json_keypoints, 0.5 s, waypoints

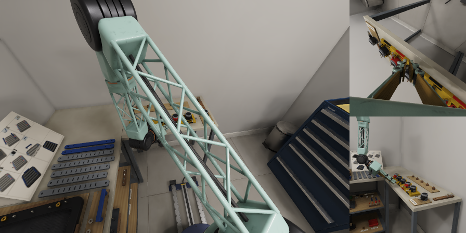R 727 146 59, 71 -42 -57, 1 81 -58, 9. Base. Camera 62 197 780, 72 -13 -68, -17 -99 0
{"arm": {"points": [641.8, 195.9, 127.4, 726.7, 133.9, 67.7, 727.0, 157.3, 50.8]}, "base": [0.0, 0.0, 0.000]}

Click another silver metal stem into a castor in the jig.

{"arm": {"points": [659.6, 194.5, 114.2, 744.3, 136.8, 50.8, 744.3, 153.8, 38.7]}, "base": [0.3, 0.1, 0.000]}
